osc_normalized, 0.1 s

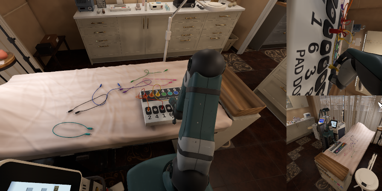R 505 -210 76, 30 -71 -64, 92 39 0, 0, tips 18 36 106, 18 57 107, 7 46 62. Base. Head -12 49. Camera 16 156 798, 64 -14 -75, -21 -98 0

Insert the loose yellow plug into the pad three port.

[0.000, 0.004, -0.005, 0.000, 0.000, 0.000, 1.00, 0.000, 0.000, 0.000, 0.000, 0.000, 0.000, 0.000, 0.000, 0.000, 0.000, 0.000, 0.000, 0.000, 0.000]
